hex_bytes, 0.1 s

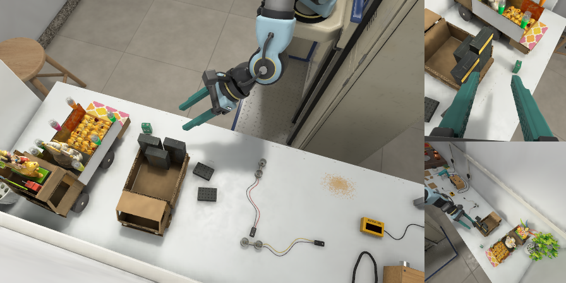R -60 618 351, -73 68 -11, -19 -5 98, 45. Camera 816, 1 91 42, 100 -1 0

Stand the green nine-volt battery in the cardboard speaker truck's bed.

8158919177D17BF849700
